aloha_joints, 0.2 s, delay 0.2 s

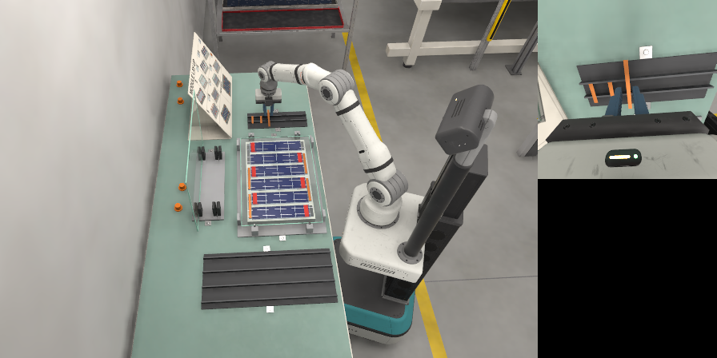R joints 31 42 75 0 63 39, 613 -326 44, 0 1 -100, -94 -34 0, 18. Torso joints 425. Base. Camera 203 972 1322, 18 -58 -79, -95 -30 0
[0.535, 0.733, 1.312, 0.006, 1.100, 0.682, 0.17, 0.425, 0.000, 0.000, 0.000]

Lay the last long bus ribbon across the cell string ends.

[0.532, 0.748, 1.349, -0.001, 1.042, 0.679, 0.17, 0.425, 0.000, 0.000, 0.000]
